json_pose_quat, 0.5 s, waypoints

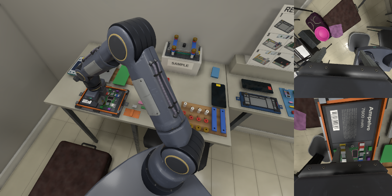R 509 -95 36, 0 0 -100, 64 -77 0, 15. L 276 406 365, 0 0 -100, 0 -100 0, 110. Base. Head -36 56. Camera 30 -41 675, 46 -33 -83, -59 -81 0
{"right": {"position": [0.509, -0.095, 0.036], "rotation": [0.001, -0.941, -0.338, -0.001], "gripper": 0.015}, "left": {"position": [0.276, 0.406, 0.365], "rotation": [0.001, 1.000, 0.000, -0.001], "gripper": 0.110}, "base": [0.000, 0.000, 0.000], "head": [-0.631, 0.970]}

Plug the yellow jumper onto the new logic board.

{"right": {"position": [0.509, -0.095, 0.021], "gripper": 0.000}, "left": {"position": [0.275, 0.406, 0.365], "rotation": [0.000, 1.000, 0.000, -0.001]}}
